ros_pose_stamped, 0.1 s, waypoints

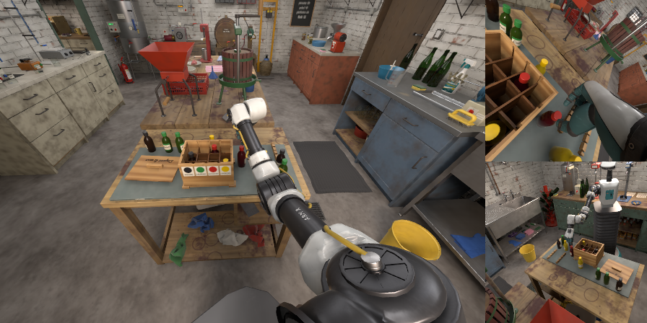R 643 -440 181, -1 1 -100, 97 -26 -1, 19, tips 15 23 125, 15 70 126, 7 44 74, -10 40 66, -22 39 59. Base. Head -35 40. Camera 78 -53 663, 60 -43 -67, -57 -82 2
pose: {position: {x: 0.6434, y: -0.4398, z: 0.1813}, orientation: {x: -0.792, y: -0.610, z: 0.001, w: 0.005}}
gripper: {position: 0.0190}
thumb: {thumb_x: 0.0148, thumb_y: 0.0231, thumb_z: 0.1249}
index: {index_x: 0.0153, index_y: 0.0703, index_z: 0.1256}
middle: {middle_x: 0.0066, middle_y: 0.0440, middle_z: 0.0737}
ring: {ring_x: -0.0098, ring_y: 0.0401, ring_z: 0.0657}
little: {little_x: -0.0215, little_y: 0.0394, little_z: 0.0593}
base: {forward: 0.0000, left: 0.0000, turn_left: 0.000}
head: {pan: -0.603, tilt: 0.706}

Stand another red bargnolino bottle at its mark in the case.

pose: {position: {x: 0.6461, y: -0.4465, z: 0.1733}, orientation: {x: -0.796, y: -0.606, z: 0.000, w: 0.002}}
gripper: {position: 0.0189}
thumb: {thumb_x: 0.0148, thumb_y: 0.0233, thumb_z: 0.1249}
index: {index_x: 0.0144, index_y: 0.0695, index_z: 0.1256}
middle: {middle_x: 0.0066, middle_y: 0.0441, middle_z: 0.0741}
ring: {ring_x: -0.0099, ring_y: 0.0402, ring_z: 0.0653}
little: {little_x: -0.0214, little_y: 0.0395, little_z: 0.0593}
base: {forward: 0.0001, left: 0.0001, turn_left: 0.000}
head: {pan: -0.594, tilt: 0.704}
